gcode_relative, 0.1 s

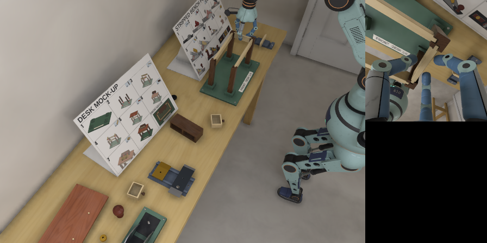R 552 -18 179, -1 7 -100, 0 -100 -7, 33, tips 0 -25 146, 21 12 146, -21 12 146. Base. Camera 224 1213 1167, 28 -53 -80, -88 -47 1

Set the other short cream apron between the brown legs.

G91 G1 X0.0 Y0.0 Z5.0 A0.0 B0.0 C0.0 S34.0
